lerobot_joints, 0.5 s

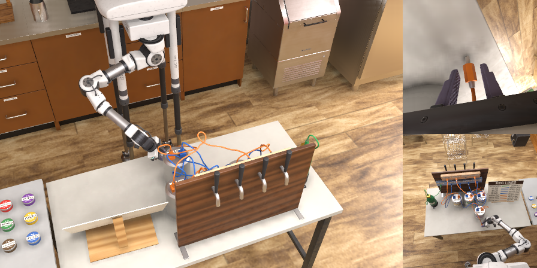R joints 81 84 -116 112 -73 57 133, 599 -67 774, -7 52 -85, -91 33 27, 35. Torso joints 679. Base. Camera 2066 -445 2450, -66 26 -71, 36 93 1
{"j1.pos": 81.3, "j2.pos": 84.2, "j3.pos": -116.4, "j4.pos": 112.2, "j5.pos": -72.6, "j6.pos": 56.9, "j7.pos": 133.2, "grip.pos": 32, "t1.pos": 678.5, "forward.pos": 0.0, "left.pos": 0.0, "turn_left.pos": 0.0}

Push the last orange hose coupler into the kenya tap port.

{"j1.pos": 81.3, "j2.pos": 84.3, "j3.pos": -116.4, "j4.pos": 112.3, "j5.pos": -72.6, "j6.pos": 56.9, "j7.pos": 133.2, "grip.pos": 0, "t1.pos": 678.4, "forward.pos": 0.1, "left.pos": 0.0, "turn_left.pos": 0.0}
